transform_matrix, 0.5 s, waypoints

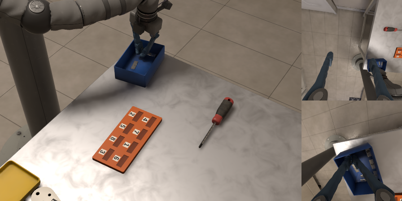R 404 239 831, -14 -3 -99, 97 22 -14, 2. L 540 501 1102, 0 0 -100, 21 -98 0, 124. Camera 1371 -518 1886, -53 44 -73, 65 76 -2
right matrix: -0.218 0.966 -0.139 0.404 0.976 0.217 -0.027 0.239 0.004 -0.142 -0.990 0.831; gripper: 0.002
left matrix: 0.977 0.214 0.000 0.540 0.214 -0.977 0.000 0.501 0.000 0.000 -1.000 1.102; gripper: 0.124

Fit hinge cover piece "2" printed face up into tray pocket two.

right matrix: -0.162 0.978 -0.131 0.413 0.987 0.162 -0.015 0.231 0.007 -0.132 -0.991 0.874; gripper: 0.000
